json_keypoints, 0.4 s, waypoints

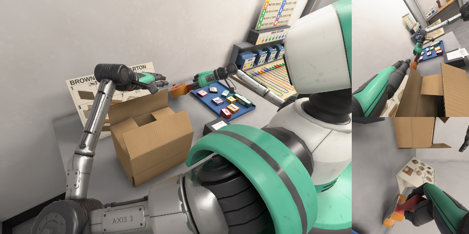R 625 -233 155, 76 3 -65, -5 100 -1, 17, tips 14 30 124, 23 60 125, 6 63 126, -10 41 57, -22 41 52. L 460 139 303, 13 -20 -97, -50 83 -24, 29, tips 55 -104 74, 27 -143 97, 5 -153 102, -18 -145 97, -40 -121 88. Base. Camera -13 383 692, 59 -46 -66, -57 -82 7
{"right": {"points": [533.9, -236.4, 232.5, 625.9, -251.6, 154.7, 624.2, -214.6, 154.3], "thumb": [13.7, 29.6, 124.0], "index": [23.1, 60.1, 125.3], "middle": [5.7, 63.2, 126.3], "ring": [-10.2, 40.8, 56.7], "little": [-21.5, 40.7, 51.7]}, "left": {"points": [444.4, 162.5, 419.3, 447.8, 159.1, 296.9, 472.3, 117.9, 308.7], "thumb": [55.5, -103.8, 74.3], "index": [26.8, -143.0, 97.0], "middle": [4.9, -153.4, 102.1], "ring": [-17.7, -145.2, 97.3], "little": [-39.6, -120.9, 87.8]}, "base": [0.0, 0.0, 0.000]}

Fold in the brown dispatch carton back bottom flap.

{"right": {"points": [532.9, -236.5, 304.2, 605.3, -244.6, 208.2, 604.3, -222.7, 208.1], "thumb": [19.4, 50.9, 116.9], "index": [22.0, 50.0, 121.4], "middle": [5.4, 51.3, 121.0], "ring": [-10.3, 41.8, 56.1], "little": [-21.4, 41.5, 50.8]}, "left": {"points": [443.9, 162.8, 419.5, 447.3, 159.3, 297.1, 471.8, 118.2, 308.9], "thumb": [55.1, -104.0, 75.1], "index": [26.7, -143.0, 97.1], "middle": [4.9, -153.2, 102.3], "ring": [-17.8, -144.8, 97.9], "little": [-40.3, -122.9, 85.1]}}
